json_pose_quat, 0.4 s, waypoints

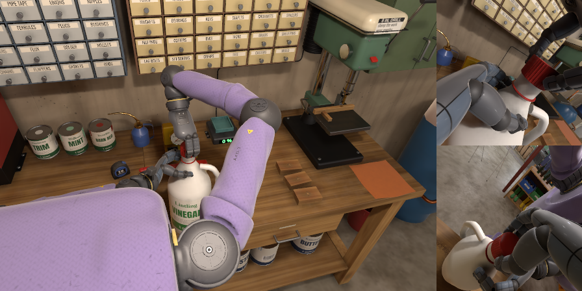R 428 -298 357, 5 2 -100, -100 -8 -5, 38, tips 17 12 105, 26 66 107, 7 66 107. L 430 -288 284, 1 -96 -26, -100 0 -1, 61, tips 17 -3 106, 26 -80 107, 7 -80 107. Camera -219 -194 918, 73 -22 -64, -26 -97 4
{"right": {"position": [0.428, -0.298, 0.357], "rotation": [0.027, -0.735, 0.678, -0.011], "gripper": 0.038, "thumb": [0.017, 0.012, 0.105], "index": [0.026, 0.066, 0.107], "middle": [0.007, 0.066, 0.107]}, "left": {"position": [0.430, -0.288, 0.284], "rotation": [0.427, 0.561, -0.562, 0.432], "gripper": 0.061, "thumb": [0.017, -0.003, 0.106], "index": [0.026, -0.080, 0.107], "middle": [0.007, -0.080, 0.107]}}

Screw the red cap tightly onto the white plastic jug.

{"right": {"position": [0.428, -0.297, 0.340], "rotation": [0.027, -0.726, 0.688, -0.012], "gripper": 0.022, "thumb": [0.019, 0.046, 0.096], "index": [0.026, 0.043, 0.099], "middle": [0.007, 0.052, 0.104]}, "left": {"position": [0.431, -0.287, 0.282], "rotation": [0.425, 0.566, -0.561, 0.428], "gripper": 0.046, "thumb": [0.015, -0.030, 0.103], "index": [0.026, -0.060, 0.104], "middle": [0.007, -0.069, 0.106]}}
